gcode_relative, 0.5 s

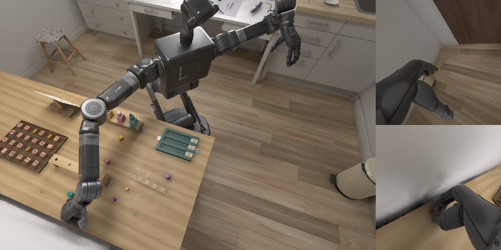R 485 -753 17, 14 -7 -99, -27 -96 3, 5, tips 15 36 124, 24 56 125, 6 56 125, -10 40 63, -21 39 57. L 350 350 336, 0 0 -100, -100 0 0, 96, tips 15 12 123, 21 -106 124, 4 -106 125, -13 -107 122, -28 -104 102. Base. Camera 787 -431 901, -46 29 -84, 50 87 2

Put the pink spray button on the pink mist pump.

T1 G91 G1 X-21.3 Y70.8 Z41.9 A-2.0 B3.4 C26.9 S0.0
T1 M100 (index) -0.6 -2.7 -0.8
T1 M100 (middle) 0.1 -2.5 -0.6
T1 M100 (ring) 0.1 0.0 -3.9
T1 M100 (little) -0.3 -0.2 -1.8
T2 G91 G1 X-0.3 Y-0.1 Z0.1
